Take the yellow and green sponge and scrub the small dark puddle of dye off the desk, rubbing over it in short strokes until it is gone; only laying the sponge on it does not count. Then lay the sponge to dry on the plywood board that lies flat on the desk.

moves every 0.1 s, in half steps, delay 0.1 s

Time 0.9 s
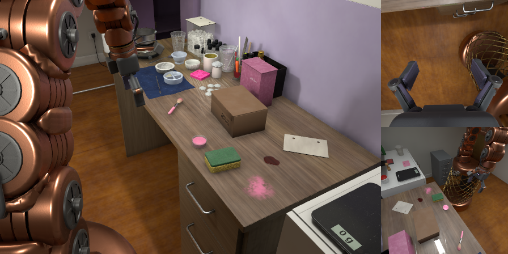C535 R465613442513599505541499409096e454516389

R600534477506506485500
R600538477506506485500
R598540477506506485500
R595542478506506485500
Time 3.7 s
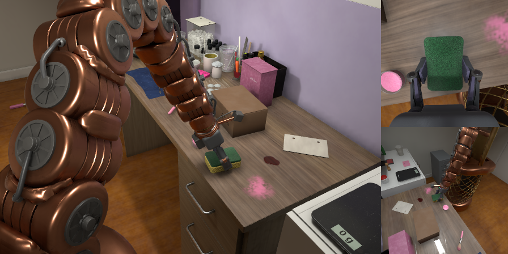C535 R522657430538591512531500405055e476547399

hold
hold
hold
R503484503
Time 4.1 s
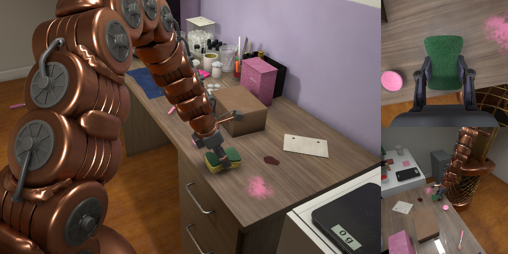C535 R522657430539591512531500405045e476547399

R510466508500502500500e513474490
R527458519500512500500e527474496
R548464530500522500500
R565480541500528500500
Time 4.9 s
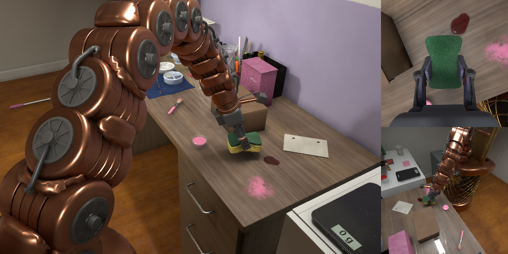C535 R540649442540592502505500400044e490548404

R529536520501510498500
R513536510
R505532504
R502516501
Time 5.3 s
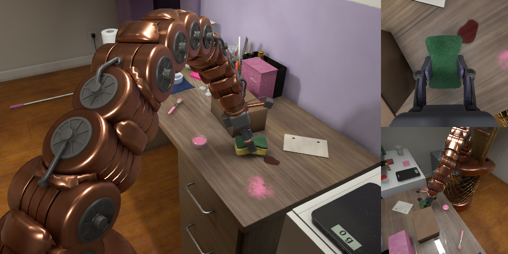C535 R545656446541591499498499400045e496558409

R501508498502500501500
hold
hold
hold
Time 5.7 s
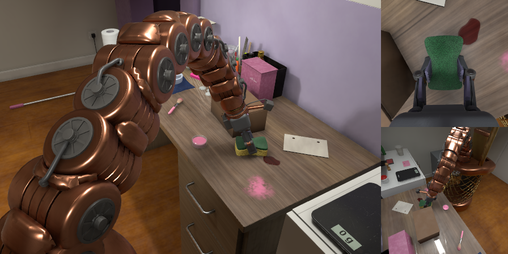C535 R545657446541591499498500400045e496558409

R520504493
R545504486
R568504482
R567502484
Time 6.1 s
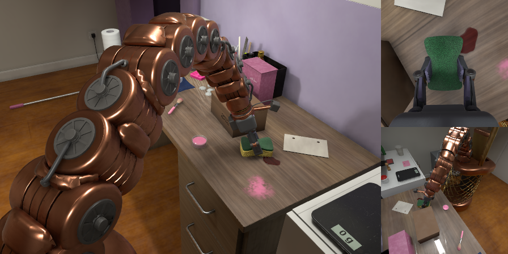C535 R553657444540591499498500400045e502559407

R517504485
R456504487
R421502488
R425502489
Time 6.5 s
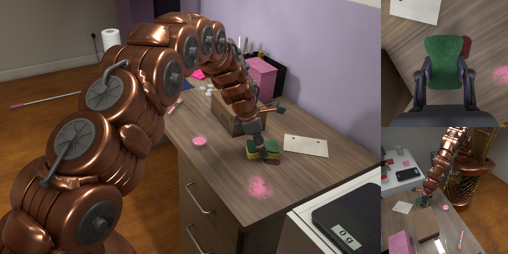C535 R549657441541591500498500400045e499557406

R479502487
R542504482
R579504480
R573504484
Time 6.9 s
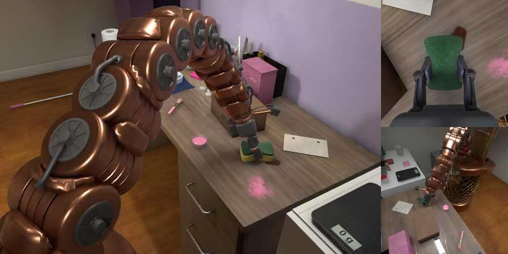C535 R553657439541591499498500400045e502557405

R520502487
R461500489
R434500488
R447502487
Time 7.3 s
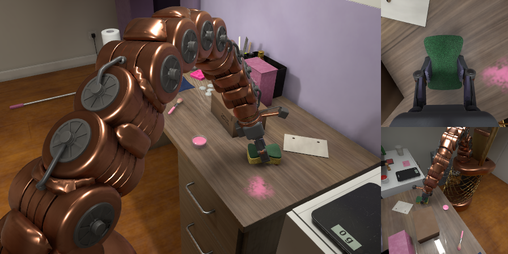C535 R550657436541591500498501400045e499555404

R508504486
R570502487
R596502487
R581502492
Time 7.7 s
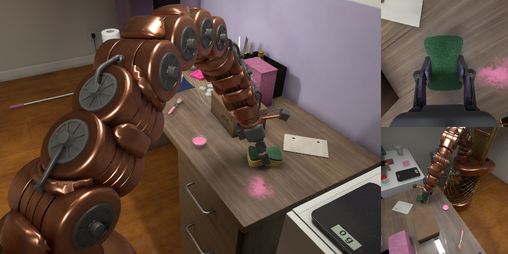C535 R558657433540591499498500400045e506556401

R520502493
R458500496
R423500499
R427502499
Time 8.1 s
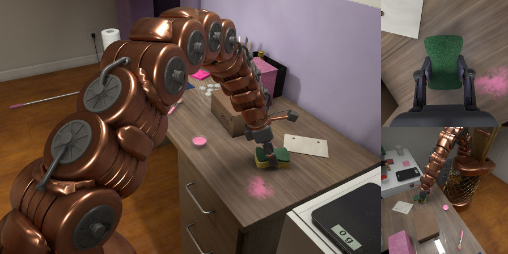C535 R554657432541591499498500400045e503555401

R485502500
R545502501
R581502502
R577502503
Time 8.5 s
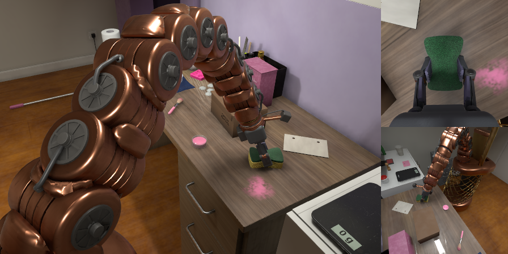C535 R558657432541591499498500400045e506556401

R521504502
R459500505
R425500509
R429502506
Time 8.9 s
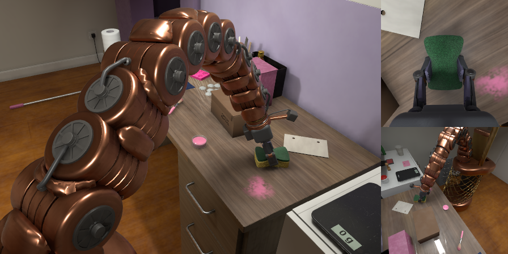C535 R554657433541591499498500400045e503555402

R483502504
R544500503
R570502502
R564500502500500500500
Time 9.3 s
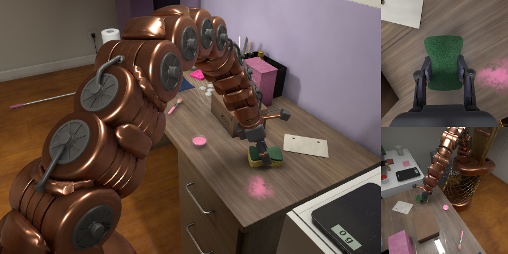C535 R558657434541591499498500400045e505556402

R543484504
R533466509501502498500
R534456518503504499500
R540458523503504499500
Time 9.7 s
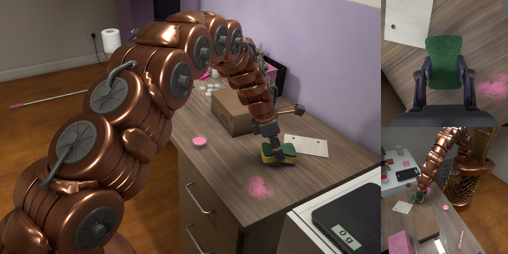C535 R565651436541591499496500400044e510555401

R546466525501504496500
R544478524501504496500
R540490523501504498500
R532494517501504498500
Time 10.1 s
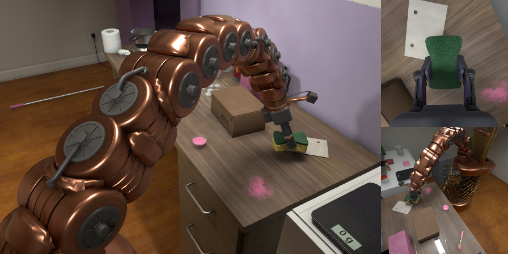C535 R573646440542591498494501400044e514557402

R519494512
R506500502
hold
hold
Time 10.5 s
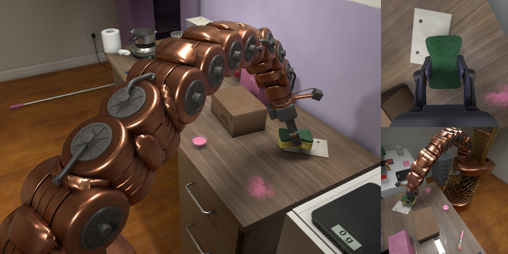C535 R577646442542591498492502400044e517560403

hold
R518502509502504501500e508516512
R537504519502508501500
R544508524501510498500
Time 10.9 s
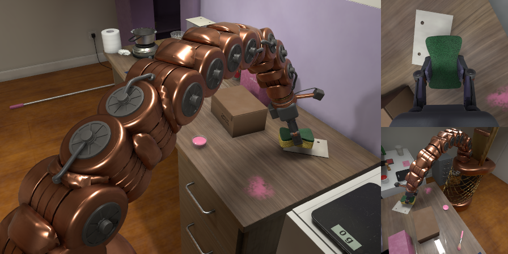C535 R580646444542591498490502401044e519563405

R542510523501508498500
R537514521501508498500
R534522518501506498500
R527534517501504498500
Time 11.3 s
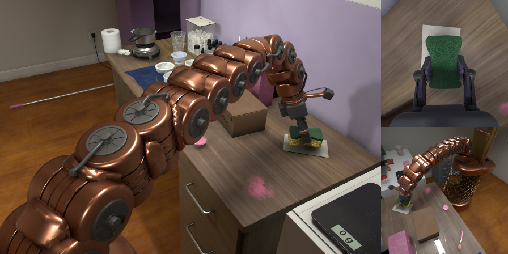C535 R588649449542591496484503401044e523577409

R517536511
R510530506501502498500
R504518501
R501508503
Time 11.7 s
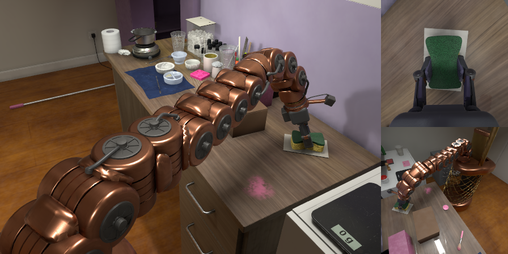C535 R591655451542591495482503402045e525589410

hold
hold
hold
R502502501500500500528
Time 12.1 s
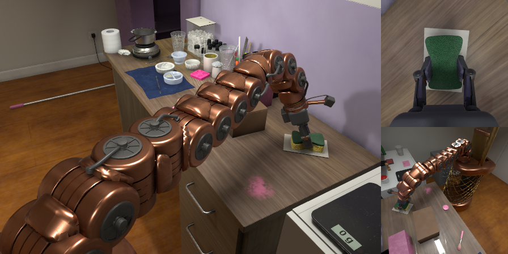C535 R591655451542590495482503402045e525589410

hold
hold
hold
hold
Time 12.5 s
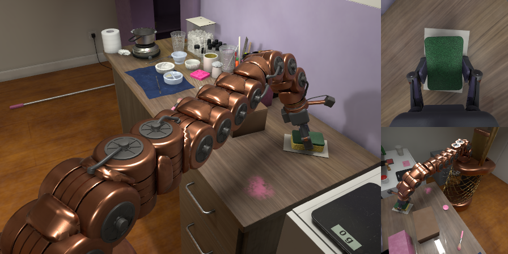C535 R591656451542590495482503402068e525591411

hold
R496492499500500500517
R490474498
R484452498500500500522
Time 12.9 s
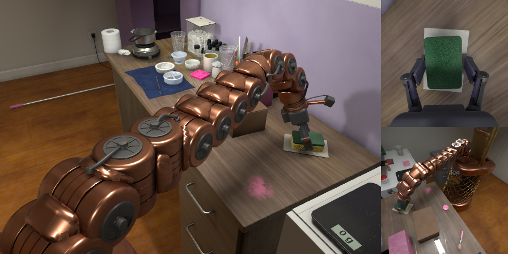C535 R590655451542590495482503402076e525589410

R475436492
R468430487
R465428486
R465438486
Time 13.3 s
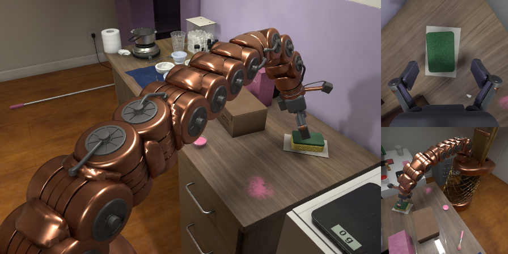C535 R584640449543590495483503402096e519567408

R470452484499500502500
R478462489
R488482493
hold
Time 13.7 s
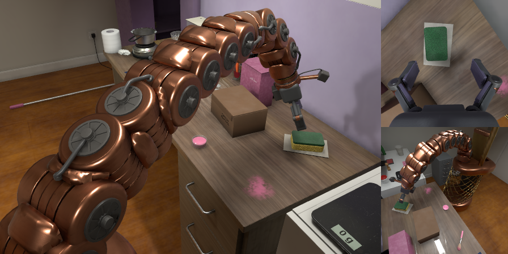C535 R579632446543590495483503402096e516557406

hold
hold
hold
hold
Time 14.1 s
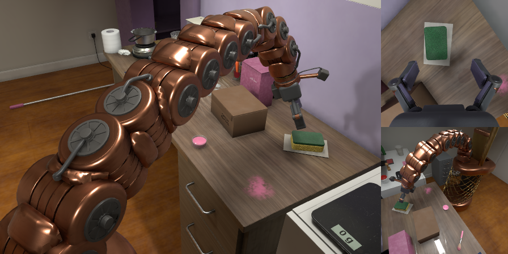C535 R579632446542591495483503402096e516557406

hold
hold
hold
hold
